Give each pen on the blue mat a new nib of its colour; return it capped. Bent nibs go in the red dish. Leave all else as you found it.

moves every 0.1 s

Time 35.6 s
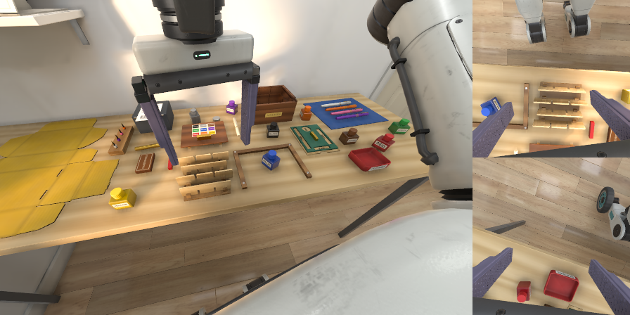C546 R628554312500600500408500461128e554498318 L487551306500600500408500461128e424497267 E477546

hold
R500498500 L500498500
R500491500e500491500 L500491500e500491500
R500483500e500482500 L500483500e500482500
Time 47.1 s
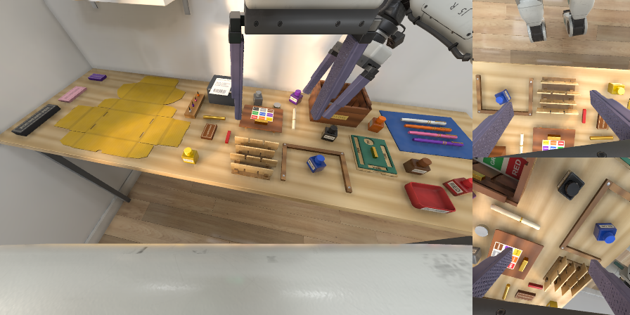C556 R561577356465593487512491401128e603528292 L517548307500600500400500500128e444494296 E500556

R526490515505504482500
R523489514505504484500
R522488512505504485500
R519488511504503487500
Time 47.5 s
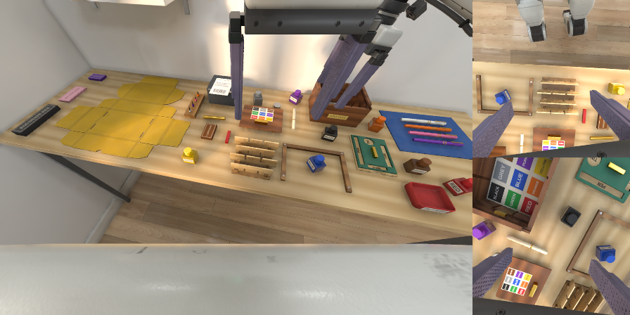C556 R571572361487599495504496400128e600521293 L517548307500600500400500500128e444494296 E500556

R516489509503503490500
R513490507503503492500
R511492505502502493500
R507494503502501495500
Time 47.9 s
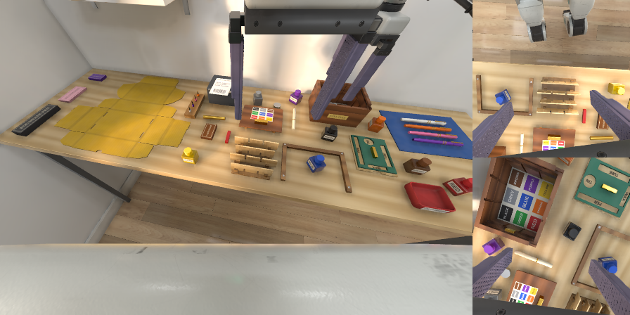C556 R577568364499600499501499400128e597517294 L517548307500600500400500500128e444494296 E500556

R504497502
hold
hold
hold
hold
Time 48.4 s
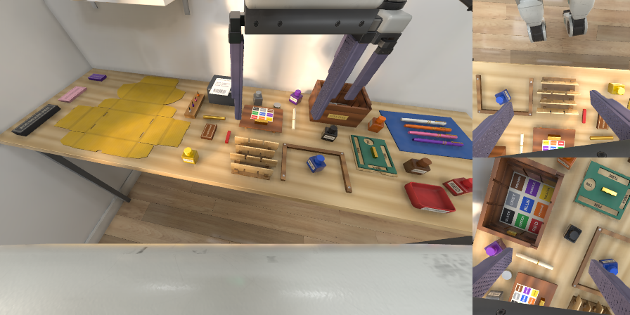C556 R578567365500600500500500400128e598517294 L517548307500600500400500500128e444494296 E500556

B500500497
B500500490
B500500483
B500500476
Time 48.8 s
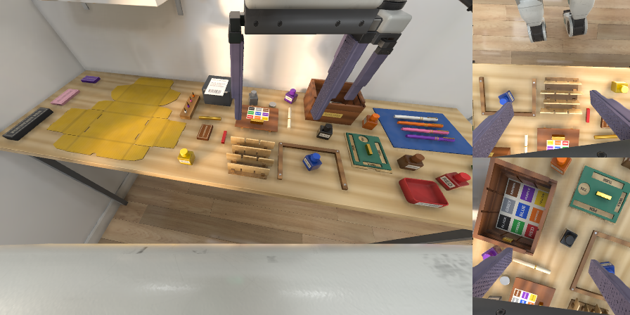C556 R578568365500600500500500400128e598517294 L517548307500600500400500500128e444494296 E500556

R501500499 L501500500 B500500470
B500500463
B500500457
B500500451
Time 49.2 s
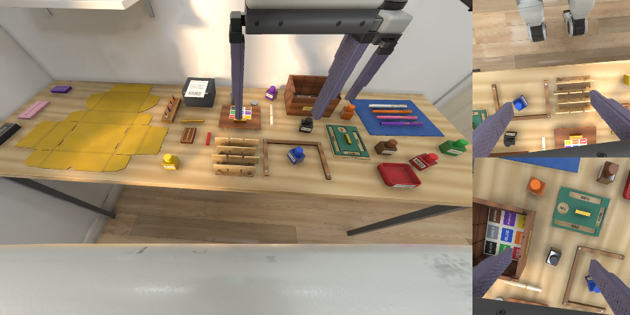C556 R578568364500600500500500400128e596517296 L517548307500600500400500500128e443494294 E500556

B500500446
R501500500 B500500441
B500500436
B500500431
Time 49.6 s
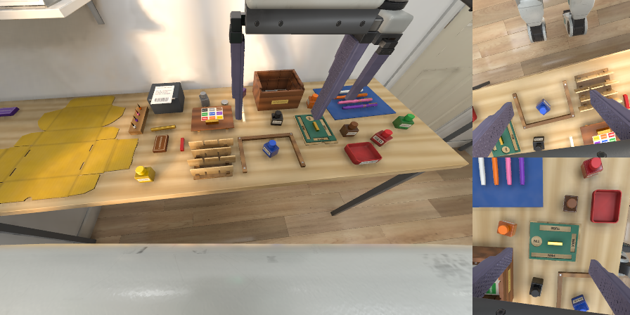C556 R578568364500600500500500400128e598517294 L517548307500600500400500500128e444494295 E500556

B500500428
L501500499 B500500425
R500500499 B500500422
B500500419
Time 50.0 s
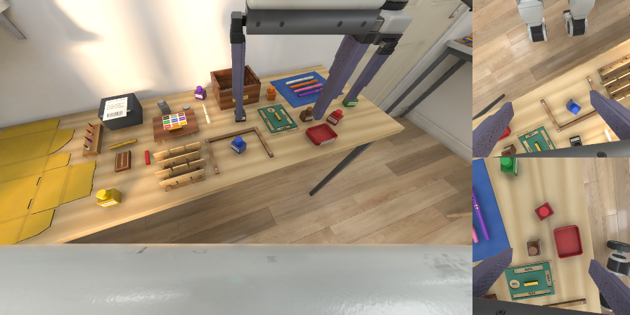C556 R578568364500600500500500400128e598517294 L517548307500600500400500500128e444494295 E500556

B500500417
B500500417
B500500417
B500500416
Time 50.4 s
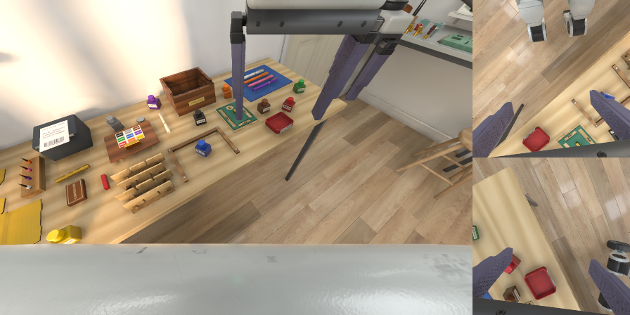C556 R578568364500600500500500400128e596517297 L517548307500600500400500500128e442494294 E500556

B500500417
B500500418
B500500420
B500500423
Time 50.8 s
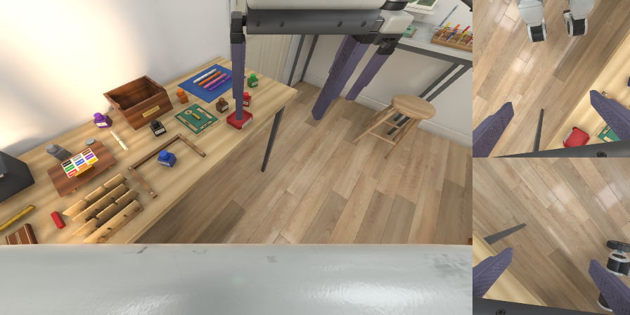C556 R578568364500600500500500400128e598517294 L517548307500600500400500500128e444494295 E500556

B500500426
B500500429
B500500433
B500500437
